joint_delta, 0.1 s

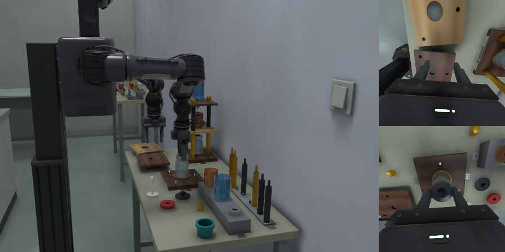R joints 89 1 -112 87 -68 0 -4, 413 56 118, 0 0 -100, 1 -100 0, 51. L joints 96 79 -123 119 -65 -12 38, 342 346 112, 0 0 -100, 100 1 0, 61. Torso joints 760. Base. Camera 56 -1367 602, 26 94 -23, 97 -26 1

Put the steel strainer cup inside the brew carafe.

R499498499498500500500514 B500500500
